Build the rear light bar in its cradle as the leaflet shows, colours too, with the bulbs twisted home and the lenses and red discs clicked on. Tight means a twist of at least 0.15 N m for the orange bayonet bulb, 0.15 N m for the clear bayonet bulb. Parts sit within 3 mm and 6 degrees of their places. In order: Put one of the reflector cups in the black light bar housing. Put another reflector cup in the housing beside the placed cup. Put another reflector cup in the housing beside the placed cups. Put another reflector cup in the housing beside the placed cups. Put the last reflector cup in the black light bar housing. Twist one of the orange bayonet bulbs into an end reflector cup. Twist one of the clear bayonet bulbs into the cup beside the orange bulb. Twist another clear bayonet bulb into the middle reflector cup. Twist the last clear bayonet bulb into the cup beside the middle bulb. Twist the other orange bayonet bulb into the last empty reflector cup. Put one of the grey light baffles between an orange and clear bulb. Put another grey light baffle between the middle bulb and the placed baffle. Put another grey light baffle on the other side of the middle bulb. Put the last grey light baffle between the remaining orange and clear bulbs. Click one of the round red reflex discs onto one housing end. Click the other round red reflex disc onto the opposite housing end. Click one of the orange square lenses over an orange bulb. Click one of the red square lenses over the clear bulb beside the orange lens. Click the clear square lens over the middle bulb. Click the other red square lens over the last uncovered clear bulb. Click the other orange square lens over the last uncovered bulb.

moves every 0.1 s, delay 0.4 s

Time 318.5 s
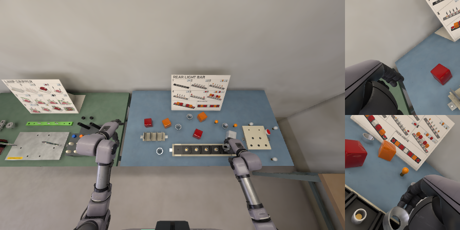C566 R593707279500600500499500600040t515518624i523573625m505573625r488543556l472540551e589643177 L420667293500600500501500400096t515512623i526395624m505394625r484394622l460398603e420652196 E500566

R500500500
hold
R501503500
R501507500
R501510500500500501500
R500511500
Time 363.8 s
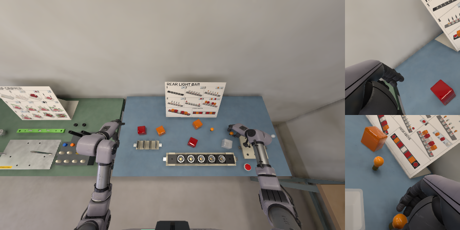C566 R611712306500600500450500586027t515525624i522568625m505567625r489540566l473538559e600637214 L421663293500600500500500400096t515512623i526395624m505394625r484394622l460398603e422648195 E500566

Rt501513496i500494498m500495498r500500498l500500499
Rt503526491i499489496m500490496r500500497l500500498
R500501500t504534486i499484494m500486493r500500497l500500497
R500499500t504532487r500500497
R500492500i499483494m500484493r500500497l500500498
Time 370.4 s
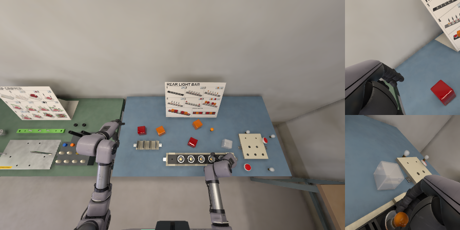C566 R585708260500600500589500545020t510529624i522563626m505565626r488543556l472540550e550644169 L421663293500600500500500400096t515512623i526395624m505394625r484394622l460398603e422648195 E500566

R518470515500495500500i500503500m500501500r500499505l500499504
R531485525500491500500l500500502
R540495532500489500500i500498501m500498500r500500502l500500502
R540499532500489500500
R540500532500489500500r500500501
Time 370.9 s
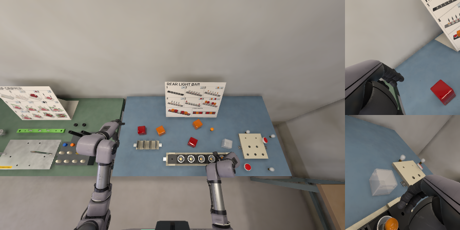C566 R586698261500600500589500546041t514520624i523576625m505576625r489540562l473538557e550644169 L421663293500600500500500400096t515512623i526395624m505394625r484394622l460398603e422648195 E500566

R540500532500489500500
R540500533500489500500
R541500533500489500500
R541500533501489500500
R540500532501489500500
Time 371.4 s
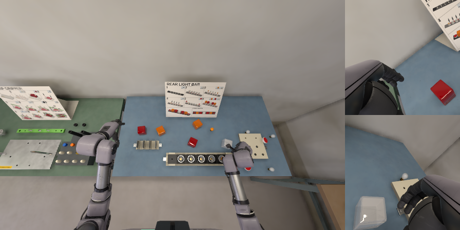C566 R605694276500600499579501561041t515519624i523575626m505574625r489540566l473538559e580644179 L421663293500600500500500400096t515512623i526395624m505394625r484394622l460398603e422648195 E500566

R540501532500489500500
R540501533500489500500
R537506530501490500500
R531513525501492499500
R519519516500494499500
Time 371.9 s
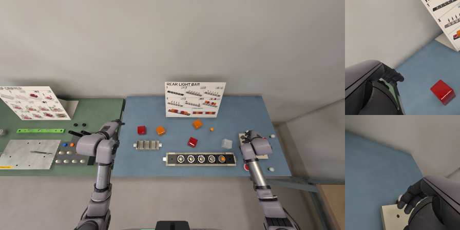C566 R626695293499600499565501576041t515519624i523575626m505574625r489540566l473538560e600638194 L421663293500600500500500400096t515512623i526395624m505394625r484394622l460398603e422648195 E500566

R506521507
R500516500
R499507499
hold
hold
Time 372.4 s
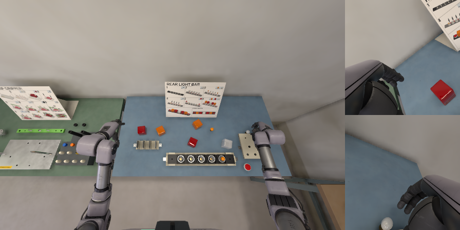C566 R644699308499600499551501586041t515519624i523575626m505574625r489540566l473538560e604635212 L421663293500600500500500400096t515512623i526395624m505394625r484394622l460398603e422648195 E500566

hold
hold
R499505502501500500500t500502500i500497500m500498500
R498510505501499500500t500505500i500495500m500496500
R498514504t500501500i500499500m500499500
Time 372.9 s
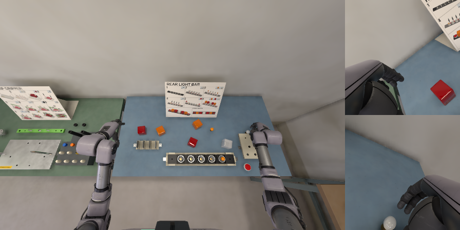C566 R645703308499600499551501586041t515519624i523575626m505574625r489540566l473538560e602636213 L421663293500600500500500400096t515512623i526395624m505394625r484394622l460398603e422648195 E500566

R499516502t501508499i500496499m500497499r500500499l500500499
R500516500t500501500i500499500m500499500r500500501l500500501
R500512500t501502500i500497500r500501500l500501500
R500506500501500499500t501508498i500495499m500496499r500500498l500500498
Rt500501500i500499500m500499500r500500499l500500499
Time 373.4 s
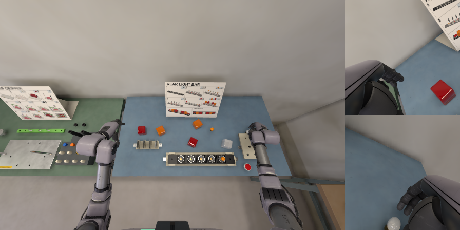C566 R644706309499600500550500587034t515522624i523571626m505571625r489540566l473538560e600637216 L421663293500600500500500400096t515512623i526395624m505394625r484394622l460398603e422648195 E500566

R500501500500500500500t500498500i500502500r500499501l500499501
R500500500t499495501m500502501
Rr500500501l500500501
Rt500500501i500498500m500499500
Rt500504500i500496500m500495500
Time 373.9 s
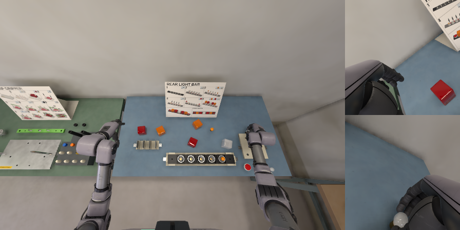C566 R644712309500600501550499587023t516529623i522566625m505568624r489540565l473538558e598638218 L421663293500600500500500400096t515512623i526395624m505394625r484394622l460398603e422648195 E500566

Rt500505500i500496500
Rt500505500i500495500m500495500
Rt500504500i500495500m500495500
Rt500504500i500495500m500495500
Rt500501500i500499500m500499500
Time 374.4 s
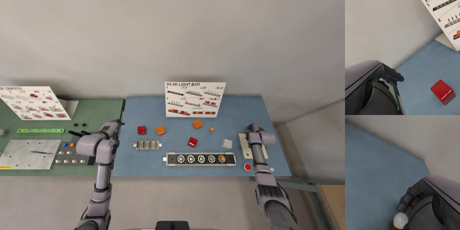C566 R644712309500600500550500587028t515525624i522568625m505568625r489540566l473537560e598638218 L421663293500600500500500400096t515512623i526395624m505394625r484394622l460398603e422648195 E500566

Rt501513496i500495498m500495497r500500498l500500498
Rt503525491i499490496m500490495r500500497
Rt503532486i499485494m500486493r500500497l500500497
R500499500t503530487r500500497
R500493500i499484494m500484493r500500497l500500498
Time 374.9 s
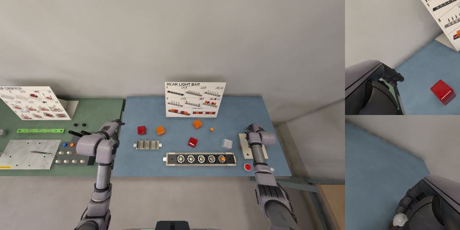C566 R644712309500600500550500587020t515528625i522563626m505563626r489540566l473537560e598638218 L421663293500600500500500400096t515512623i526395624m505394625r484394622l460398603e422648195 E500566

R500486500r500500497l500500498
R500477500r500500497l500500498
R500471500
R501473501r500501497l500501498
R501481501
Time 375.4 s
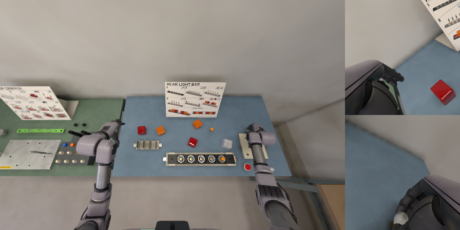C566 R644711309500600500550500587016t515532624i522563625m505563625r489540562l473537556e598638218 L421663293500600500500500400096t515512623i526395624m505394625r484394622l460398603e422648195 E500566

R500491500
R500497499r500501499l500501498
hold
hold
Rr500501499l500501499
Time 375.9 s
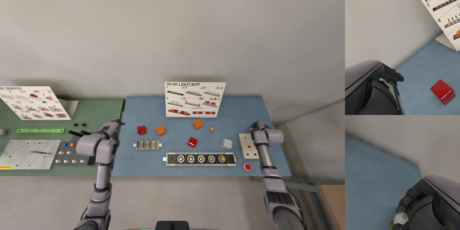C566 R644698310500600500550500587016t515532624i522562625m505563625r488541557l473538553e604635213 L421663293500600500500500400096t515512623i526395624m505394625r484394622l460398603e422648195 E500566

B494500503
B483499508
B471498514
B460498520
B451497524
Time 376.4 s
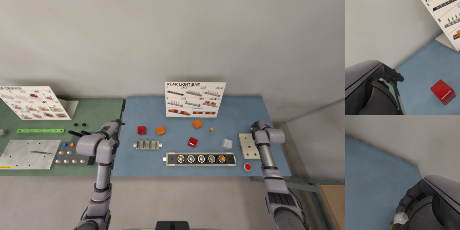C566 R644698309500600500550500587016t515532624i522562625m505563625r488542556l472540551e604635212 L421663293500600500500500400096t515512623i526395624m505394625r484394622l460398603e422648195 E500566

B443496528
B437496531
B434496533
B432495533
R500500500 B433495533
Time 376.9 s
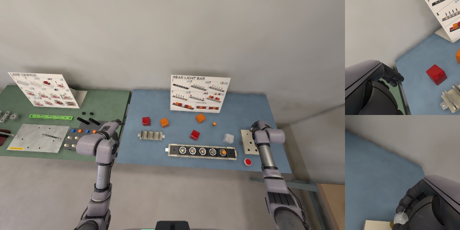C566 R644703310500600500549500587016t515532624i522562625m505563625r488543556l472540551e607640214 L422668290500600500502500400096t515512623i526395624m505394625r484394622l460398603e424653195 E500566

B438495531
B445496528
B452497524
B461498519
B471499514
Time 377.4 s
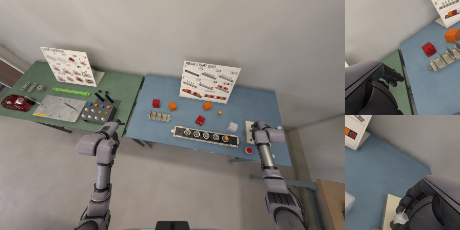C566 R645703311500600500548500588016t515532624i522562625m505563625r488543556l472540551e607640215 L423668290500600500502500400096t515512623i526395624m505394625r484394622l460398603e425653197 E500566

B483499508
hold
hold
hold
hold
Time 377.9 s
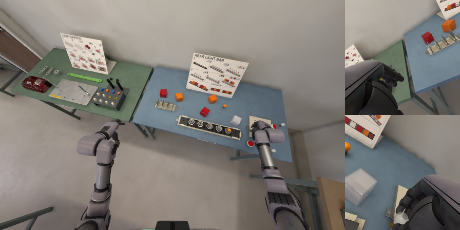C566 R644699309500600500551500586016t515532624i522562625m505563625r488543556l472540551e603637213 L421665296500600500499500400096t515512623i526395624m505394625r484394622l460398603e420650200 E500566

hold
hold
R497491501500499500500
R491483501500496500500
R478482503500491500500
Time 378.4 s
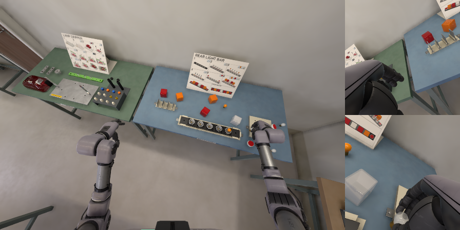C566 R646699311500600500550500587016t515532624i522562625m505563625r488543556l472540551e607637213 L424665294500600500500500400096t515512623i526395624m505394625r484394622l460398603e424650197 E500566

R463486504500485500500
R454492505500482500500
R452497506500480500500
R452500506500480501500
R452499507500480501500
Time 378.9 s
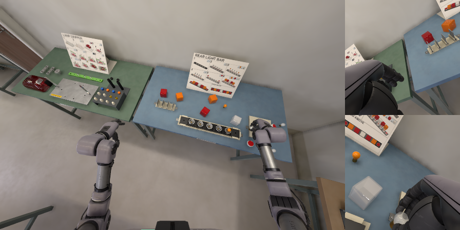C566 R640693311500600500542500591016t515532624i522562625m505563625r488543556l472540551e608636211 L424665294500600500500500400096t515512623i526395624m505394625r484394622l460398603e424650197 E500566

R453500506500481501500
R452500506500480500500
R452501506500480500500
R455503506500481501500
R466515505499486501500
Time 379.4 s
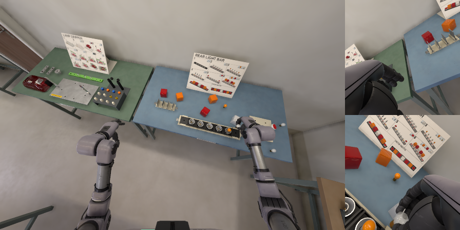C566 R615692315500600501507499600016t515532624i522562625m505563625r488543556l472540551e601641210 L424665294500600500500500400096t515512623i526395624m505394625r484394622l460398603e424650197 E500566

R478527503499491500500
R489529501
R497523500
R501513500
hold
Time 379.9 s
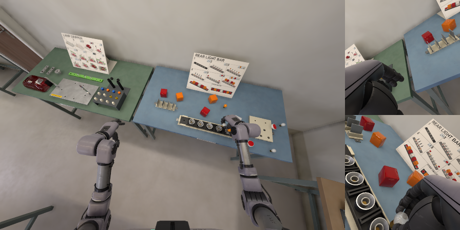C566 R593696317500600500476500597016t515532624i522562625m505563625r488543556l472540551e588647214 L424665294500600500500500400096t515512623i526395624m505394625r484394622l460398603e424650197 E500566

hold
hold
R500503499
R500505498501499501500
R500508498
R501508499500500500500
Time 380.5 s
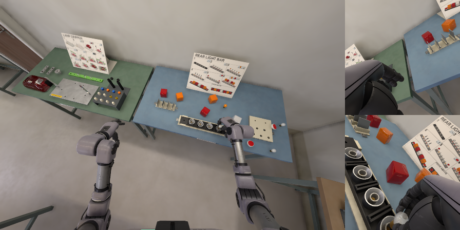C566 R591704318500600500474500597016t515532624i522562625m505563625r488543556l472540551e583648216 L424665294500600500500500400096t515512623i526395624m505394625r484394622l460398603e424650197 E500566

R500509499t503528489i499483494m500483492
R500508500
R500505500
hold
hold
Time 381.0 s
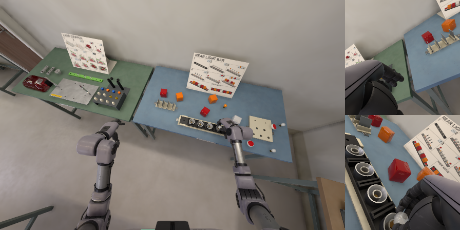C566 R591708317499600500474499597016t515532624i522562625m505563625r488543556l472540551e583648215 L424665294500600500500500400096t515512623i526395624m505394625r484394622l460398603e424650197 E500566

R500500499500502500500t503530487i499485494m500485492
R500501499500512500500
R500502499500525500500
R500504499499538500500
R500504499499547500500
R500504499499550500500
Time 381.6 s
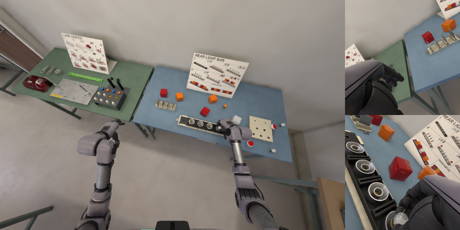C566 R591709317499600501475499597016t515531624i522562625m505562625r488543556l472540551e582648216 L424665294500600500500500400096t515512623i526395624m505394625r484394622l460398603e424650197 E500566

R499504499499551499500
R499503498499552499500
R499503498499552499500
R500503498499546499500
R500503497499538499500
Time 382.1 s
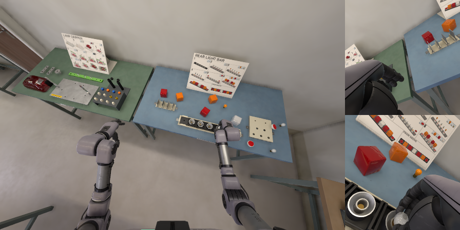C566 R591710317498600500542500591016t514531624i522562625m505562624r488543556l472540551e567652215 L424665294500600500500500400096t515512623i526395624m505394625r484394622l460398603e424650196 E500566

R500503497499530500500t506529488
R500504497499523500500
R499504496499518500500
R499504496498514500500
R499504496498510501500
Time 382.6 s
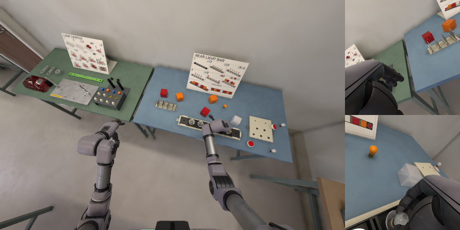C566 R591710318500600501596500528016t512532624i522562625m505563624r488543556l472540551e556649229 L424665295500600500500500400096t515512623i526395624m505394625r484394622l460398603e424650196 E500566

R499504495499508501500t510529488m500482492
hold
hold
R499502497499501500500t509526490i499487495m500484493
R499503496t504513496i500494498m500493497
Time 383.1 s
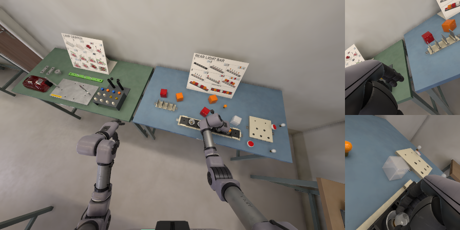C566 R591710318500600501600500499016t511532623i522561624m505564625r488543556l472540551e554646237 L424665295500600500500500400096t515512623i526395624m505394625r484394622l460398603e424650196 E500566

R499503495498502501500t499500500i500501500m500500501
Rt499499500m500501500
R499502495i500501500
R499500495t500499500m500500499
R499492497t500499500i500501500m500501500
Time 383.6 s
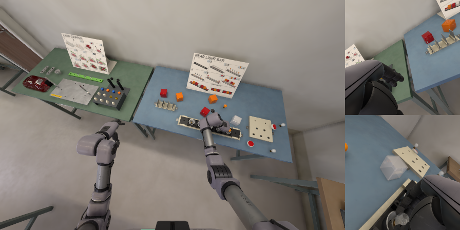C566 R592710318501600502600500495016t513531624i522561624m505564625r488543556l472540551e554646238 L424665294500600500500500400096t515512623i526395624m505394625r484394622l460398603e424650196 E500566

R499481499t500494499i500504499m500506500r500499502l500499501
R501466500500499500500t502491500i501509499m500509500r500499505l500499504
R506457498t502491500i501509500m500508500r500499505l500499504
R522467491500496500500t502495501m500504501r500499506l500499505
R539483482500493500500r500499505l500499504
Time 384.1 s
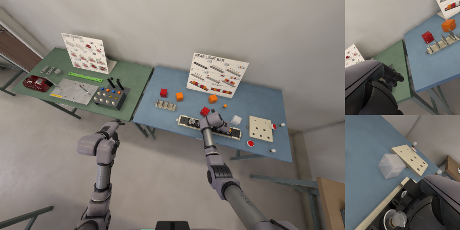C566 R591708317500600500600500494022t512529624i522565625m505566625r488543556l472540551e554646238 L424665294500600500500500400096t515512623i526395624m505394625r484394622l460398603e424650197 E500566

R549494475499491500500t501500500r500499504l500499504
R550498476499491500500t501500500
R551500477499491500500r500500501
R551500476500491500500r500500501
R550499476500491500500
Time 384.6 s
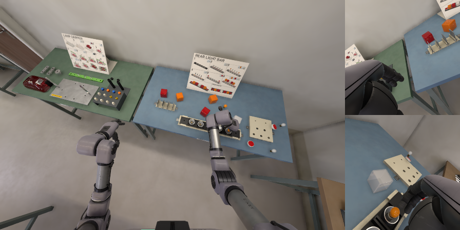C566 R600693313500600501600500500041t514519624i523574625m505575626r489541563l473538557e561648232 L424665294500600500500500400096t515512623i526395624m505394625r484394622l460398603e424650196 E500566

R550499476500491500500
R551500476500491500500
R551500475500491500500
R550499476500491500500
R550499476500492500500
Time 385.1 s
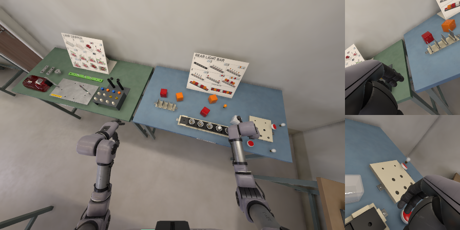C566 R627692300499600500599501516041t515519624i523575625m505575626r489540566l473538559e586647215 L424665294500600500500500400096t515512623i526395624m505394625r484394622l460398603e424650197 E500566

R550500475500492500500
R551500475500491500500
R550499476500491500500
R549501477500491500500
R539513481500493500500
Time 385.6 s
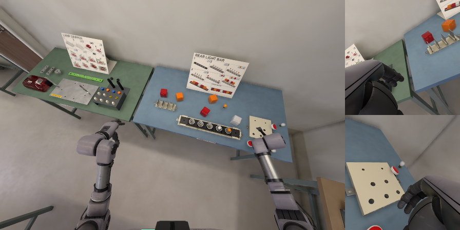C566 R654692287499600499595501532041t515519624i523575625m505575626r489540566l473538559e613632199 L424665294500600500500500400096t515512623i526395624m505394625r484394622l460398603e424650197 E500566

R528526486500495500500
R513530492
R503524498
R499515500
hold
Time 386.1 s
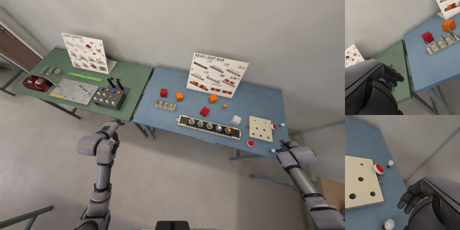C566 R679694275499600498588502547041t515519624i523575625m505575626r489540566l473538559e627615193 L424665294500600500500500400096t515512623i526395624m505394625r484394622l460398603e424650197 E500566

R500500500500500499500
hold
hold
R501502504501500500500t500502500m500497499
R503503508501499500500t500505500i500497500m500495499
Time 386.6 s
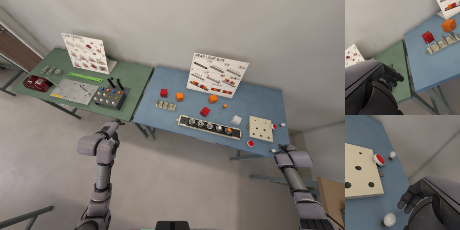C566 R683704273499600498587502549041t515519624i523575625m505575626r489540566l473538559e622623197 L424665294500600500500500400096t515512623i526395624m505394625r484394622l460398603e424650197 E500566

R503506507501499499500m500496500
R502509504i500497500
R500514501i500500501m500499500
R500516501t501508499i500497500m500496499r500500498l500500499
R500516500t500500501i500499500m500499500r500499500l500500501
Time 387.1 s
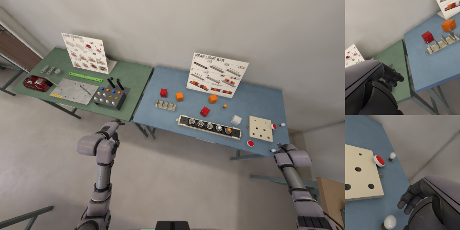C566 R683705275499600499587501549037t515521624i523574625m505572625r489540566l473538559e621624199 L424665294500600500500500400096t515512623i526395624m505394625r484394622l460398603e424650197 E500566

R500513500t500498500i500498500m500501500r500500501l500500501
R500507500r500500501
Rm500501500
hold
hold
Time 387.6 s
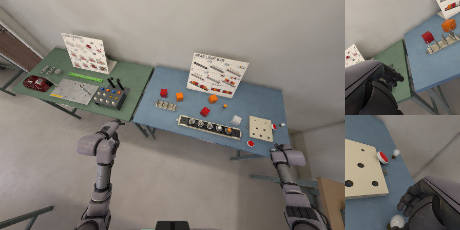C566 R684712276500600500587500550026t515528624i523570625m505568625r489540565l473538559e616629205 L424665294500600500500500400096t515512623i526395624m505394625r484394622l460398603e424650197 E500566

Rt500502500i500498500m500499500
Rt500505500i500495500m500495500
hold
Rt500504500i500495500m500495500
Rt500504500i500495500m500495500
Ri499495500m500495500
Rt500501500i500499500m500499500
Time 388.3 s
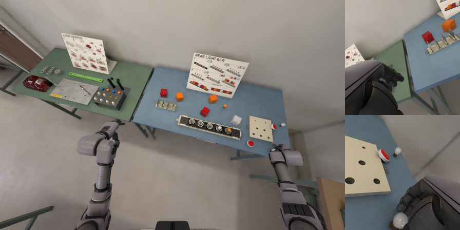C566 R684713276500600500587500550025t515526624i522566625m505567625r489540566l473538560e615631206 L424665294500600500500500400096t515512623i526395624m505394625r484394622l460398603e424650197 E500566

Rt501512497i500494498m500496498r500500499l500500498
Rt502525491i499489496m500491495r500500497
Rt504532487i499484494m500486493l500500497
R500499500r500500497
R500491500t504530487i499483493m500485493r500500497l500500498
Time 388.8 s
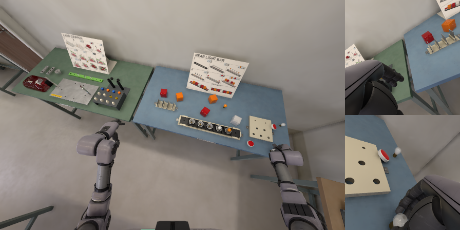C566 R684713276500600500587500550020t515528625i522563626m505563626r489540566l473538560e615630206 L424665294500600500500500400096t515512623i526395624m505394625r484394622l460398603e424650197 E500566

R500480500500499500500l500500498
R498466501501498500500r500500497l500500498
R493457503501495500500
R483459507500489501500r500501497l500501498
R474470511499484501500
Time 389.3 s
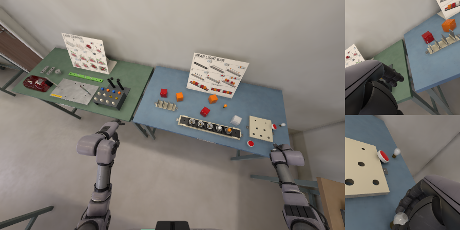C566 R684711276500600500587500550016t515531624i522562625m505562625r489540561l473538556e616630205 L424665294500600500500500400096t515512623i526395624m505394625r484394622l460398603e424650197 E500566

R468483513500481501500
R468495513500481501500r500501498l500501498
R469499513500481501500
R469500513500481501500
R469500513500481501500
